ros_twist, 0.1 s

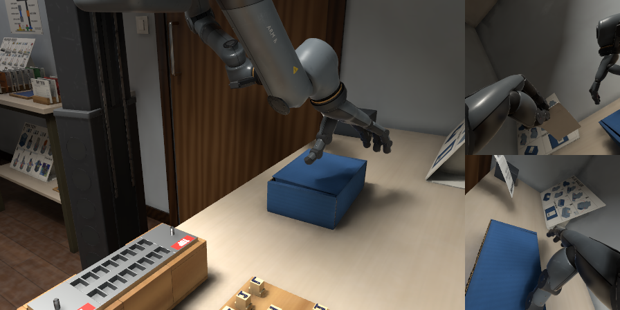R 547 -87 108, 1 0 -100, 69 73 1, 96, tips 17 -37 107, 32 130 106, 6 131 108, -21 131 104. L 437 150 211, 82 -20 -53, -52 12 -85, 0, tips 17 -36 123, 24 -49 124, 6 -49 125, -13 -47 121. Base. Camera 577 -831 376, -32 88 -34, 94 33 -1

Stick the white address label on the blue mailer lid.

right_twist: {linear: {x: 0.036, y: 0.001, z: 0.001}, angular: {x: -0.01, y: 0.02, z: 0.70}}
right_gripper: {position: 0.096}
right_thumb: {thumb_x: 0.000, thumb_y: 0.000, thumb_z: 0.000}
right_index: {index_x: 0.000, index_y: 0.000, index_z: 0.000}
right_middle: {middle_x: 0.000, middle_y: 0.000, middle_z: 0.000}
right_ring: {ring_x: 0.000, ring_y: 0.000, ring_z: 0.000}
left_twist: {linear: {x: 0.000, y: 0.000, z: 0.000}, angular: {x: 0.00, y: 0.00, z: 0.00}}
left_gripper: {position: 0.000}
left_thumb: {thumb_x: 0.001, thumb_y: -0.020, thumb_z: -0.006}
left_index: {index_x: 0.000, index_y: -0.016, index_z: 0.008}
left_middle: {middle_x: 0.000, middle_y: 0.017, middle_z: -0.006}
left_ring: {ring_x: 0.000, ring_y: 0.000, ring_z: 0.000}
cmd_vel: {linear: {x: 0.000, y: 0.000}, angular: {z: 0.00}}
